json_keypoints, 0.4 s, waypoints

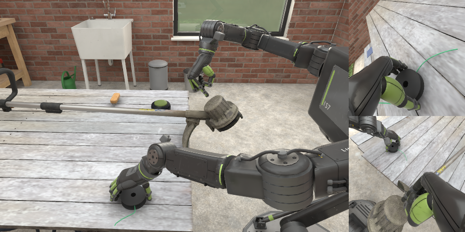R 451 -183 244, -40 24 -88, 90 29 -33, 0, tips 21 44 81, 18 48 125, 6 44 74, -10 40 66, -22 39 60. L 685 90 18, -1 0 -100, -98 17 1, 87, tips 15 2 126, 21 -99 126, 4 -101 126, -12 -99 121, -28 -100 104. Camera 538 591 620, 3 -85 -52, -100 -4 0
{"right": {"points": [499.5, -211.3, 349.8, 442.3, -185.9, 247.0, 460.2, -180.2, 240.3], "thumb": [20.9, 44.0, 80.7], "index": [17.5, 47.9, 124.6], "middle": [5.9, 43.7, 74.2], "ring": [-10.2, 40.0, 65.9], "little": [-22.3, 38.8, 60.0]}, "left": {"points": [686.1, 90.4, 138.3, 632.7, 99.1, 18.6, 738.1, 80.5, 18.0], "thumb": [15.4, 1.6, 125.5], "index": [21.0, -99.4, 126.2], "middle": [4.3, -101.5, 125.5], "ring": [-12.2, -98.7, 121.2], "little": [-28.0, -100.2, 104.5]}}

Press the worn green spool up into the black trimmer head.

{"right": {"points": [499.9, -211.4, 349.6, 442.5, -186.0, 246.8, 460.5, -180.3, 240.1], "thumb": [21.3, 44.5, 81.1], "index": [17.5, 48.2, 124.8], "middle": [5.7, 43.8, 74.1], "ring": [-10.2, 40.0, 65.8], "little": [-22.3, 38.8, 59.9]}, "left": {"points": [686.5, 90.3, 138.8, 637.0, 98.3, 19.1, 734.5, 81.1, 18.6], "thumb": [15.4, -0.6, 124.8], "index": [21.0, -94.1, 125.6], "middle": [4.4, -93.8, 125.5], "ring": [-12.1, -88.9, 121.2], "little": [-27.8, -96.7, 106.3]}}
